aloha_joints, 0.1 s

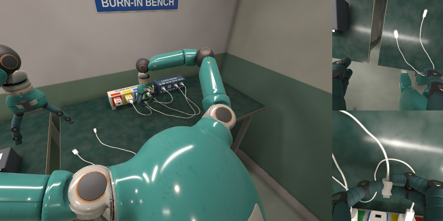R joints 147 66 -104 102 -65 80 145, 518 -149 67, -1 0 -100, -8 100 0, 10, tips 0 -15 129, 12 12 130, -12 12 130. L joints 141 97 -67 113 -56 115 -33, 391 301 224, -1 0 -100, 0 -100 0, 126, tips 0 75 145, 12 -74 147, -12 -74 147. Torso joints 297. Base. Camera -142 193 600, 63 -47 -62, -58 -81 2
[2.467, 1.687, -1.162, 1.979, -0.977, 2.006, -0.571, 1.00, 0.000, 0.075, 0.145, 0.012, -0.074, 0.147, -0.012, -0.074, 0.147, 2.562, 1.154, -1.811, 1.774, -1.138, 1.393, 2.534, 0.08, 0.000, -0.015, 0.129, 0.012, 0.012, 0.130, -0.012, 0.012, 0.130, 0.297, 0.000, 0.000, 0.000]

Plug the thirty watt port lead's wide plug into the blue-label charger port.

[2.467, 1.688, -1.161, 1.980, -0.976, 2.007, -0.571, 1.00, 0.000, 0.075, 0.145, 0.012, -0.074, 0.147, -0.012, -0.074, 0.147, 2.512, 1.099, -1.831, 1.614, -1.151, 1.387, 2.588, 0.00, 0.000, -0.004, 0.123, 0.012, 0.003, 0.126, -0.012, 0.003, 0.126, 0.297, 0.000, 0.000, 0.000]
